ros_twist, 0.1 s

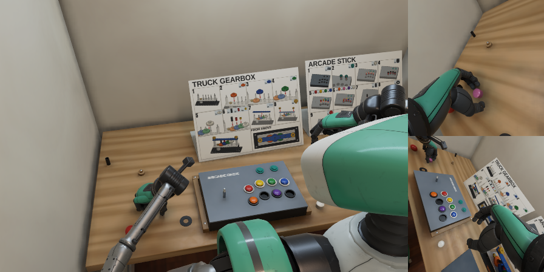R 421 -146 205, 0 0 -100, 80 61 0, 45, tips 15 17 124, 24 76 126, 6 77 125, -10 40 66, -21 39 60. L 459 369 15, -1 0 -100, -65 -76 1, 40, tips 15 -19 124, 24 -74 125, 6 -75 125, -10 -40 66, -22 -39 59. Base. Camera -159 308 789, 77 -13 -63, -18 -98 -2

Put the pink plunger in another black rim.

right_twist: {linear: {x: 0.000, y: 0.000, z: 0.000}, angular: {x: 0.00, y: 0.00, z: 0.00}}
right_gripper: {position: 0.045}
right_thumb: {thumb_x: 0.000, thumb_y: 0.000, thumb_z: 0.000}
right_index: {index_x: 0.000, index_y: 0.000, index_z: 0.000}
right_middle: {middle_x: 0.000, middle_y: 0.000, middle_z: 0.000}
right_ring: {ring_x: 0.000, ring_y: 0.000, ring_z: 0.000}
right_little: {little_x: 0.000, little_y: 0.000, little_z: 0.000}
left_twist: {linear: {x: 0.000, y: 0.000, z: -0.005}, angular: {x: 0.01, y: -0.03, z: 0.01}}
left_gripper: {position: 0.040}
left_thumb: {thumb_x: 0.000, thumb_y: 0.000, thumb_z: 0.000}
left_index: {index_x: 0.000, index_y: 0.000, index_z: 0.000}
left_middle: {middle_x: 0.000, middle_y: 0.000, middle_z: 0.000}
left_ring: {ring_x: 0.000, ring_y: 0.000, ring_z: 0.000}
left_little: {little_x: 0.000, little_y: 0.000, little_z: 0.000}
cmd_vel: {linear: {x: 0.000, y: 0.000}, angular: {z: 0.00}}
